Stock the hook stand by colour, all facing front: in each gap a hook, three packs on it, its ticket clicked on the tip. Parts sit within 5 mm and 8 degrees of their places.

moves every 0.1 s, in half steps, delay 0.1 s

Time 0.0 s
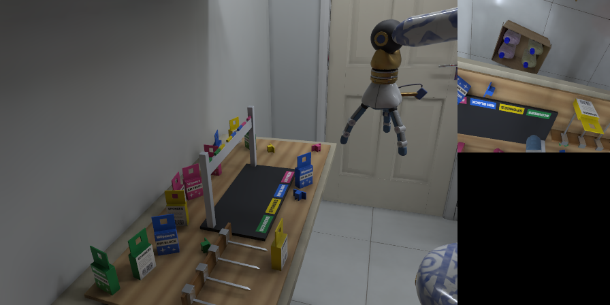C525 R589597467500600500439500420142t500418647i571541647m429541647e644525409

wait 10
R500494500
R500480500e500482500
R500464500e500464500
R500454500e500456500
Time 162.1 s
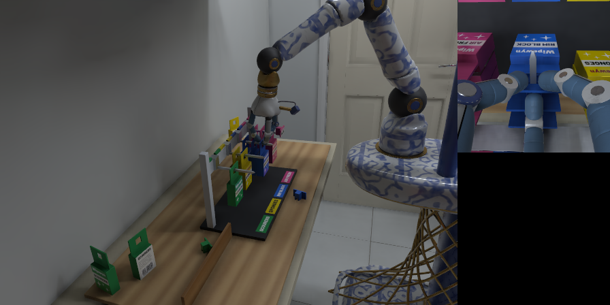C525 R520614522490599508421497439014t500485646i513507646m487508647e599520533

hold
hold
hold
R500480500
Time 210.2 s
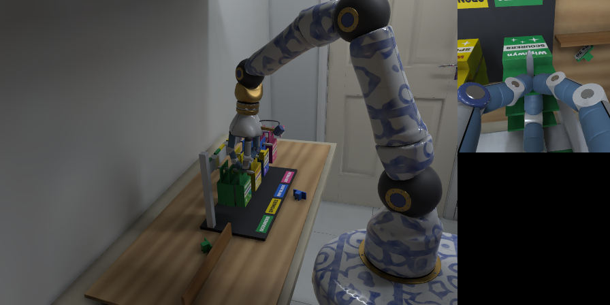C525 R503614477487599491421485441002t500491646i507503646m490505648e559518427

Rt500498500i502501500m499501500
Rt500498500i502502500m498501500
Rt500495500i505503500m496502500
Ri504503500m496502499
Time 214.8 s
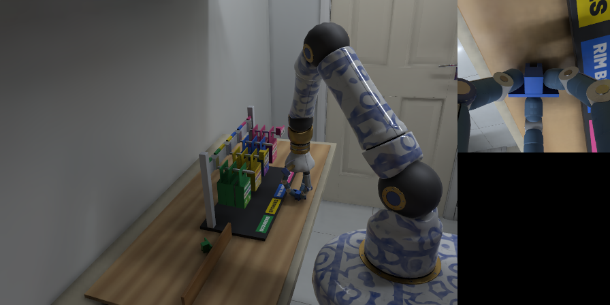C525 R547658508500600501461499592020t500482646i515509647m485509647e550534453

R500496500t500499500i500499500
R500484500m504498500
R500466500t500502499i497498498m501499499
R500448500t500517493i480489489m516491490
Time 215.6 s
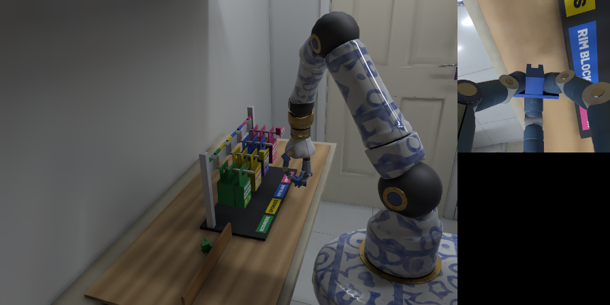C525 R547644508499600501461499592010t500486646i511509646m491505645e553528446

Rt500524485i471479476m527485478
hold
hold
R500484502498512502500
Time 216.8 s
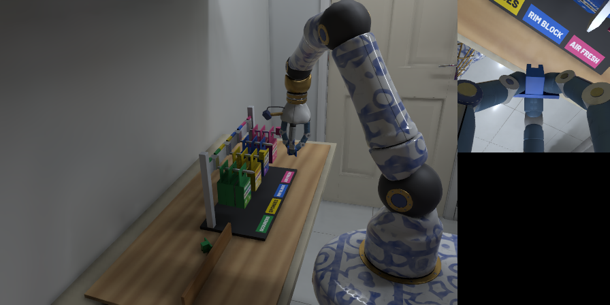C525 R542618512494600502539501592009t500486646i511509646m492505645e555523437

R458462524498560500500
R467474518498546498500
R478484511498530500500
R489494505500516500500t500531478i465474464m533481468
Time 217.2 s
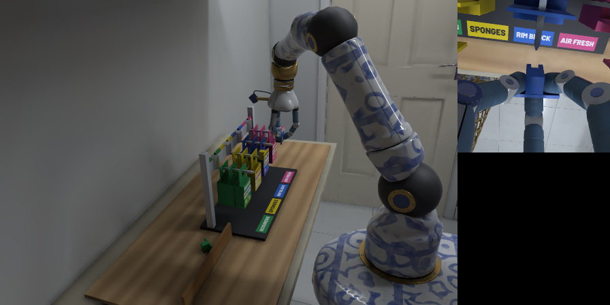C525 R534610516495600501572502569009t500486646i511509646m492505645e549525438

Rt500526483i470476472m528484476
R500500500t500524485i472477475m526486479
hold
R498500500
R488506503502500502500
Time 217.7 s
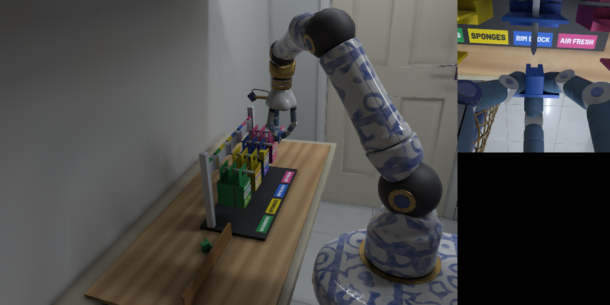C525 R533610517495600502575502566009t500486646i512508646m492505645e548526438

R479510507503500503500
R479512507
R485512505
R493514504
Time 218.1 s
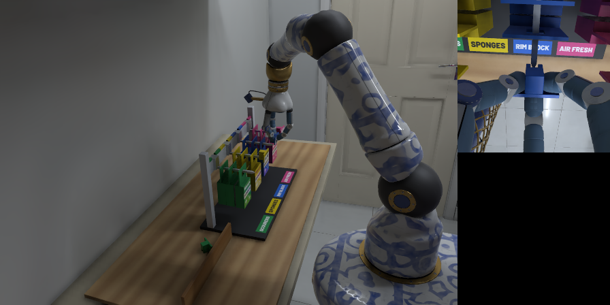C525 R530611518494600503575503566009t500486646i512508646m492505645e547527439

R496512501
R500506500
R500502500
hold
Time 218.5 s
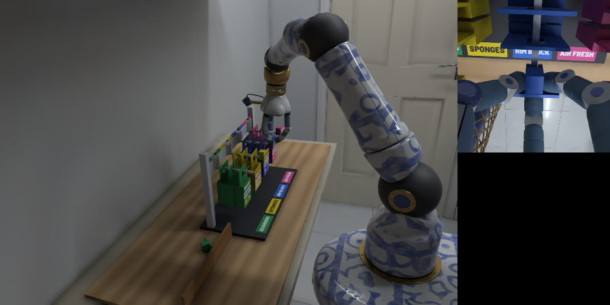C525 R528614518494600503575502566009t500486646i512508646m492505645e546528440

Ri472476475m526486480
R500502500
R500510500
R500520500
R500526500t501527483i470475473m527485478
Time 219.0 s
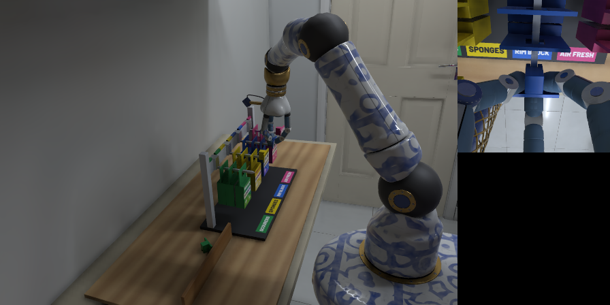C525 R528615518494600503575502566009t500486646i512508646m492505645e545528440

R500532500t501530480i467474468m530483474
R500530500t500532477i462477463m534480465
R500526500t500533476i461476461m535479463
R498516500t500532477m535479464
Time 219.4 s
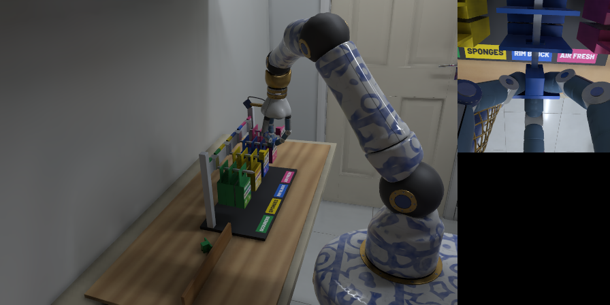C525 R529616518493600504575503566008t500486645i511508646m492505644e545528440

R498504502
R500494502
R500486500
R500486500
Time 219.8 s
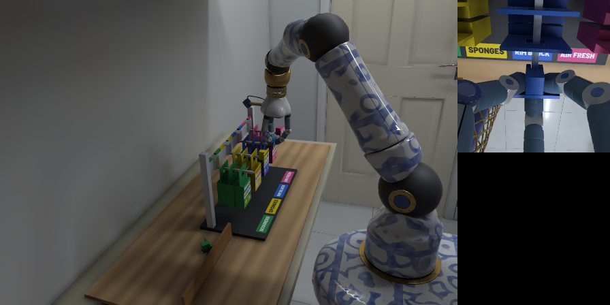C525 R528615518493600503575503566008t500486645i511508646m492505644e546528440

Rt500531479i463477465m533481467
Rt500526484i468480473m528484476
Rt500524485i470481476m527485478
hold
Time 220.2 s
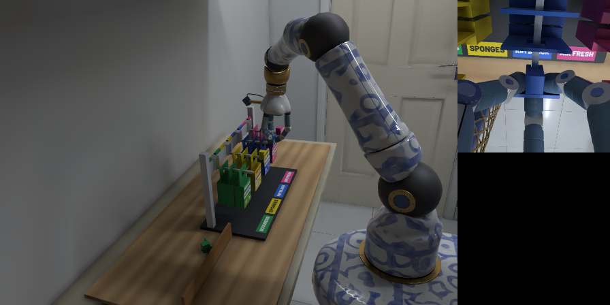C525 R528613518494600503575502566009t500486645i511509646m492505644e546528439

hold
hold
hold
R500500500
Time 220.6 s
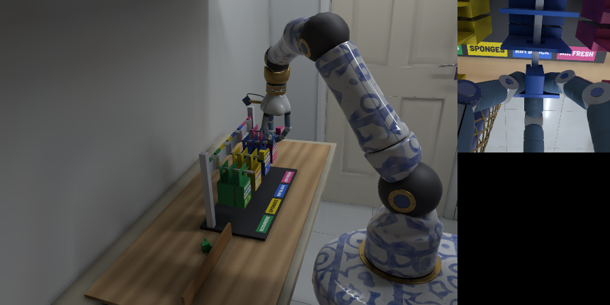C525 R528613518494600503575502566009t500486646i511509646m492505644e546528439

R500504500
R500510500t500519490i476484483m521488485
Rt500507497i491494496m508496496
Rt500499500i501500500m500500499
Ri501501500m499500500
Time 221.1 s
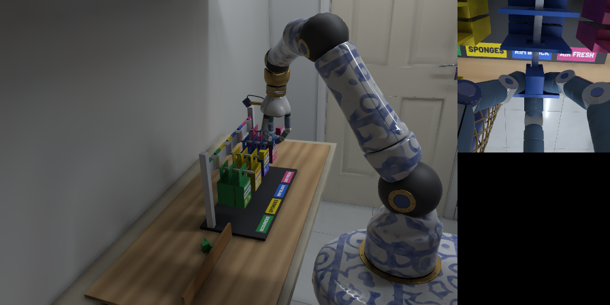C525 R528615518494600503575502566010t500485646i512509647m492505645e546528440

Rt500499499i501501499m499500499
Rt500498499i501500499m499501499
Rt500494500i505502500m494504500
Rt500489501i510504500m487507501
Rt500492501i511504500m489506502
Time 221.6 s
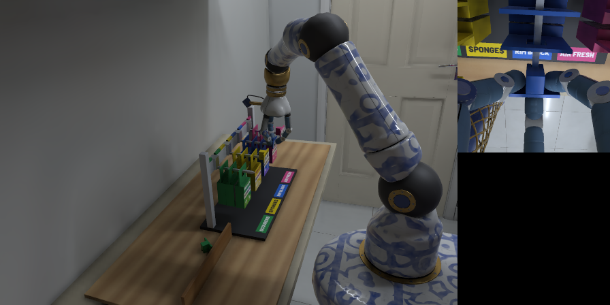C525 R528615518494600503575503566018t500481646i515511646m489507645e546528440

Ri506502500
Ri501500500
Ri499499500
hold
hold
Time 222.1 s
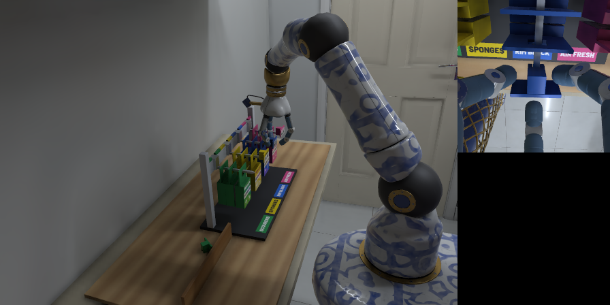C525 R528615518494600503575503566036t500474647i523514646m478513646e546528440

R500480500
R500458498500498500500t500497500i502501500m497502500
R496444491500492500500i503502500m496502500
R491442477502484498500t500497500
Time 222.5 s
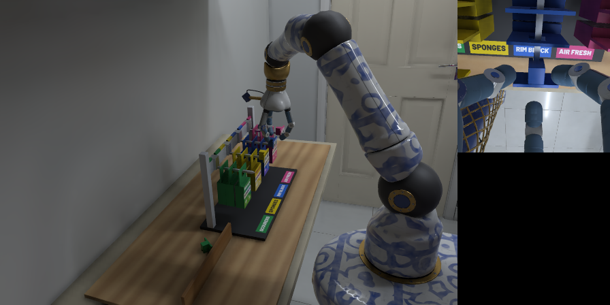C525 R528609518494600503574503567039t500472647i524514646m477514647e547527439

R482458455503470495500
R472478430503452493500i501500500
R462494410500438490500
R457500397501428487500
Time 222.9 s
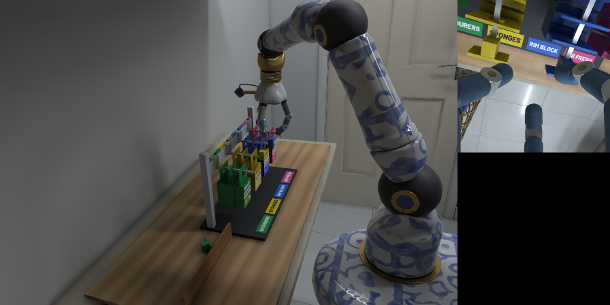C525 R524601506497600504552498585044t500470647i526515647m474515647e551522430

R454504391499426488500
R455508391497424488500
R454512395497424488500
R453514398495424489500
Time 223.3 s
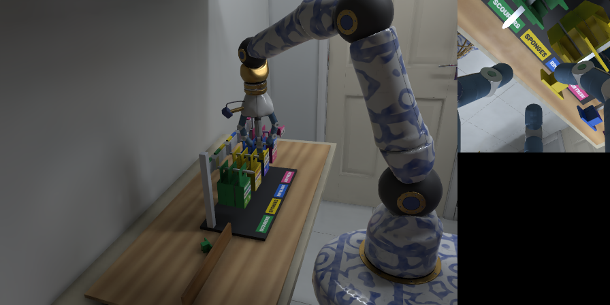C525 R514603483503600504498496600044t500470647i526515647m474515647e557516419

R454518404494424489500
R453526410494426489500
R451532417494426489500
R451538425492424490500
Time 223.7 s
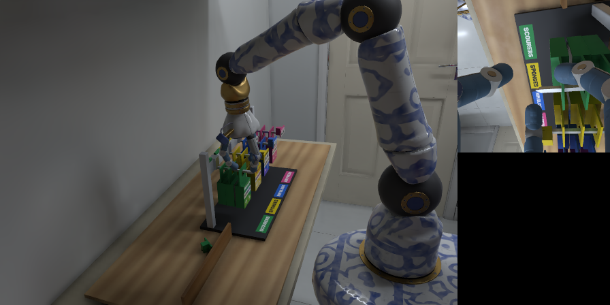C525 R504608463509599505444501583044t500470647i526515647m474515647e558515414

R448548440490424490500
R447558454488426490500e436524498
R444566467487426488500
R442570480488426490500
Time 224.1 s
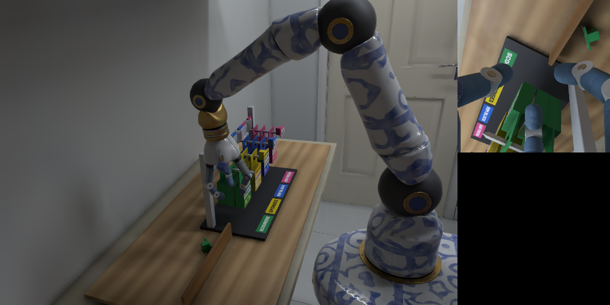C525 R492619450515599505409512539044t500470647i526515647m474515647e548519413

R441574493486426491500
R441576501484426491500
R442574507484430491500
R449568509484438493500
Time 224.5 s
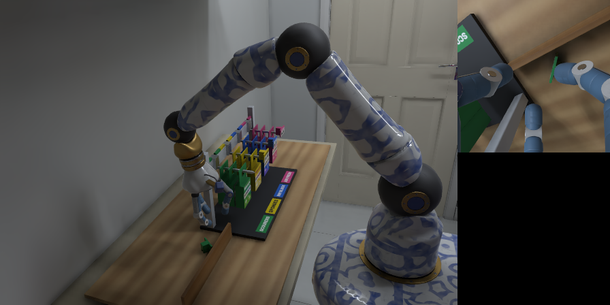C525 R479635449521598504404522483044t500470647i526515647m474515647e531529417

R461550509489456496500
R475532508494472499500
R489514505496484501500
hold
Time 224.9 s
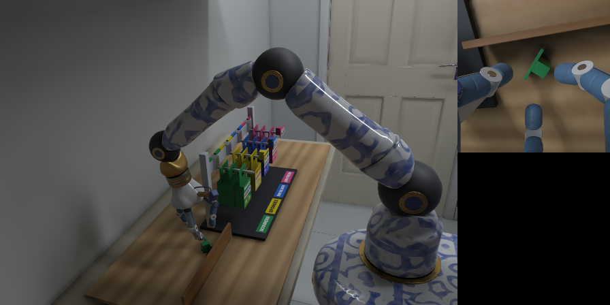C525 R472645451524597503414522453044t500470647i526515647m474515647e521540423

R500500500
hold
R502502500
R504512499502502500500
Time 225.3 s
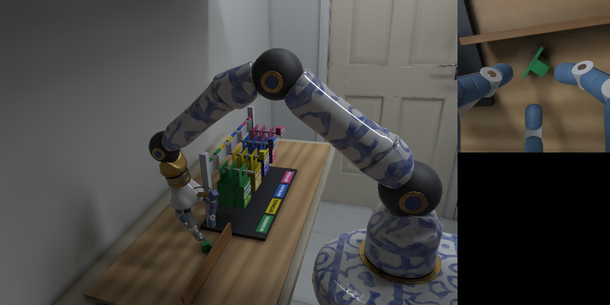C525 R472645451523597503415522452044t500470647i526515647m474515647e521540423

R508526500
R512540499
R514546499502502500500t500503500i498499500m502499500
R512542499t500505500i496498500m504498500
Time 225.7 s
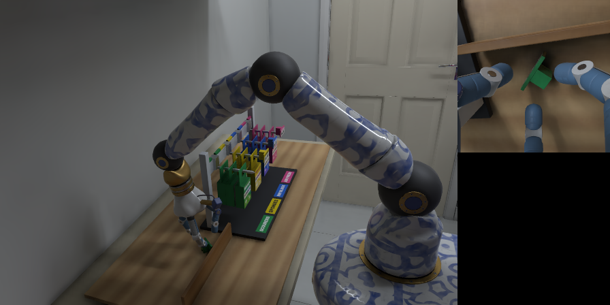C525 R474652450524597504414523453044t500470647i526515647m474515647e519542423

R508530500t500505500i496498500
R504514501t500505500i496498500m504498500
Rt500505500i496498500m504498500
R500500500t500505500i496498500m504498500
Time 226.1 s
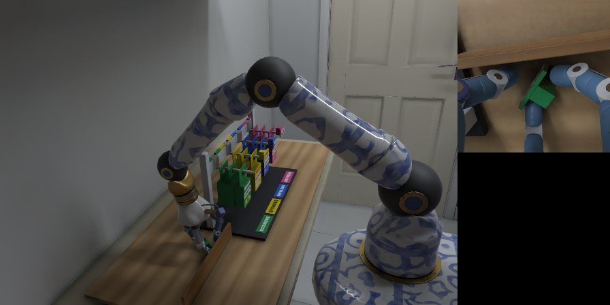C525 R475657451524597504414523454033t500476647i522513647m478513647e517544424

Rt500505500i496498500m504497500
Rt500505500i496497500m504497500
Rt500505500i496497500m504497500
Rt500505500i496497500m505498500
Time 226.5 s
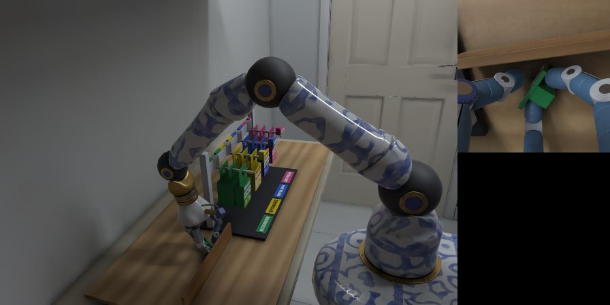C525 R475657451524597504414523454022t500483647i517510647m483510647e517544424

R500496500t500505500i495498500m505498500
R496484499t500505500i495498500m505498500
R492468500t500505500i500501500m500500499
R487450499t500503500i500501499
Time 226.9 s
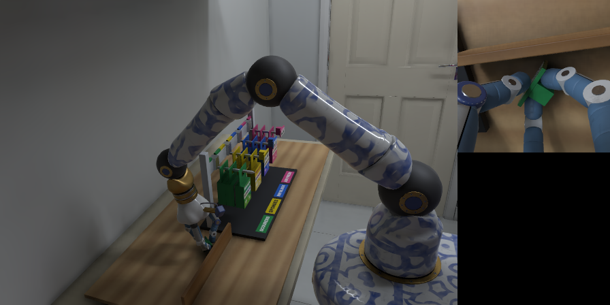C525 R474655450524597504414523454014t500488647i515508648m486508648e518544424

R487438497t500512493i481489489m519489489
R487446497t500523483i466480473m534480474
R491464498t500531475i459476460m542476460
R496482501m541478461
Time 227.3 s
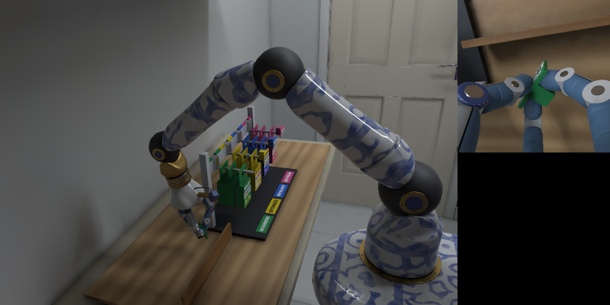C525 R472644450524597504414523454009t500492645i513507646m487506646e521540422

Ri460478461
hold
R500500500
R502498500
R513486501498504502500
R527472502499510504500
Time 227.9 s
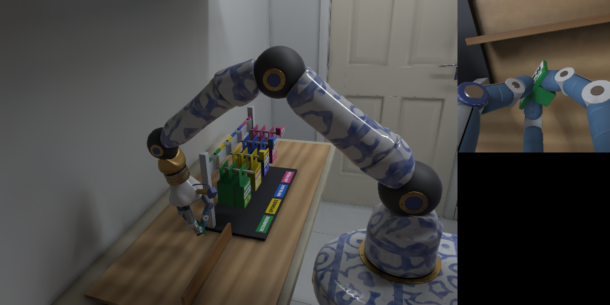C525 R472642450524597504414523454008t500492645i513507646m488506646e521539422

R548452504502518508500
R563436507502526510500
R576422510500532510500
R581418515500536510500
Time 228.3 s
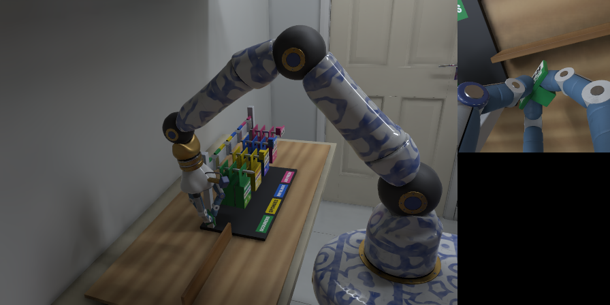C525 R481633451518598502408518465008t500492645i513507646m488506646e533529421

R585418522500540510500
R585420531500544508500
R581434544500548508500t500529478i459479461m541479461
R576450555500548508500
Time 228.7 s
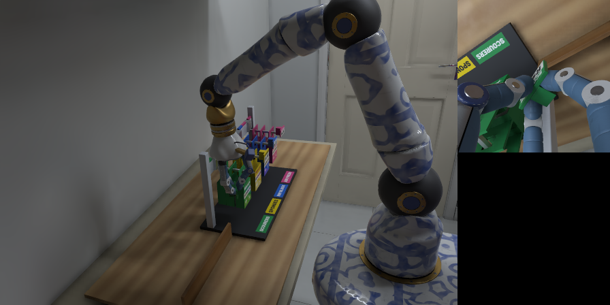C525 R499615455509600498401509494008t500492645i513507646m488506646e554517417

R565472561499546506500
R551492565499542504500
R534504554499532504500
R521506538498522502500
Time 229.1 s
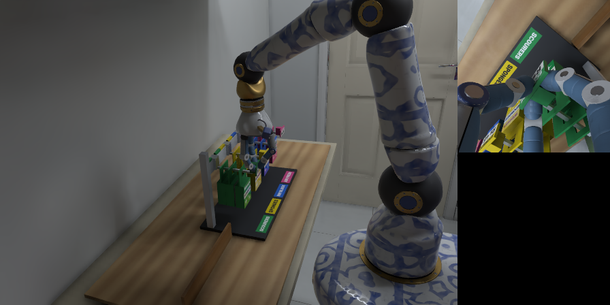C525 R513608467502600495404504528008t500492645i513507646m488507646e564514417

R511504520
R504502507502504500500
R500500500
hold
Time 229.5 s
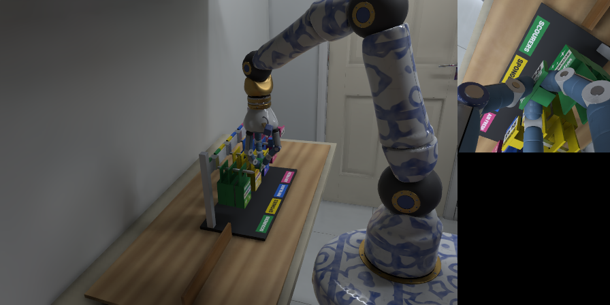C525 R516610473501600495408503538008t500492645i513507646m488507646e563515419

hold
hold
R488506503500498500500
R477514507500496500500
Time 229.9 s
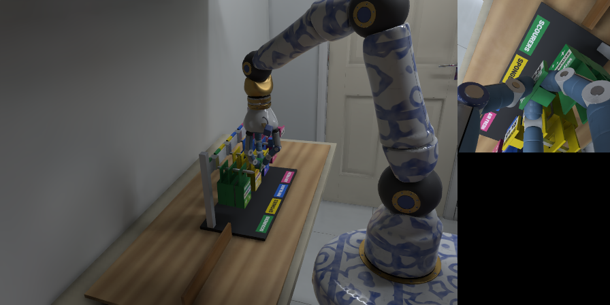C525 R515609473501600495408502538008t500492645i513507646m488507646e563515419

R477516507t500528478i459479460m541480461
R485514505
R493512504500500502500
R497512503
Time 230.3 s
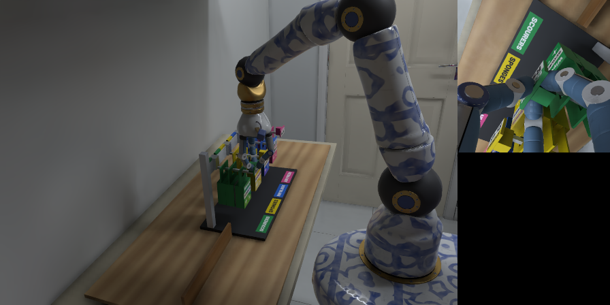C525 R511613474501600495407503536008t500493644i513507646m488507646e559516421

R500508500
hold
hold
R500510500
